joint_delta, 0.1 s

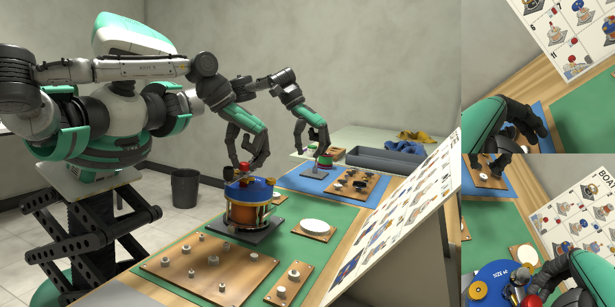R joints 144 42 -102 103 99 -61 27, 590 -59 153, -1 0 -100, 82 58 -1, 18, tips 14 29 124, 24 62 125, 6 62 125, -10 43 56, -22 42 51. L joints 139 58 -101 103 77 -74 53, 637 235 132, 0 0 -100, -100 -9 0, 29, tips 15 -24 124, 24 -69 125, 6 -69 125, -10 -40 66, -22 -40 59. Torso joints 69. Base. Camera 923 -683 356, -49 83 -25, 85 52 5

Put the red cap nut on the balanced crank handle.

R498502499504496503502485t501511497i499495498m500494497r500499500l501499501 L500500500500500500500501t500501501i500500500m499500501r500500500l501500499 B500500500
